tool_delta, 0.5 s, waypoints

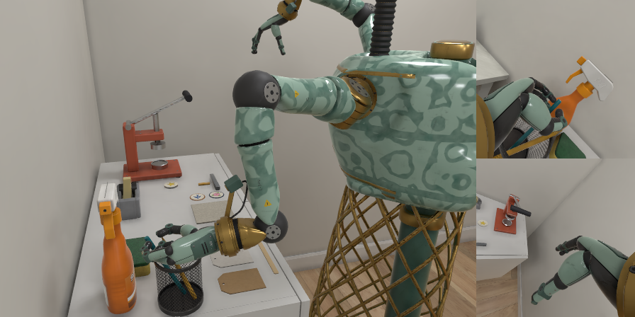R 94 106 1205, 0 100 0, -86 0 50, 81, tips 13 -10 103, 18 89 104, 3 90 105. L -145 351 535, -84 15 53, 50 -17 85, 7, tips 14 -26 91, 14 -56 91, 6 -37 61. Camera 482, 0 36 93, 100 0 0

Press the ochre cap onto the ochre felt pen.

R499500500500500500500 L525547522473484521498t500500500i500503500m500500500
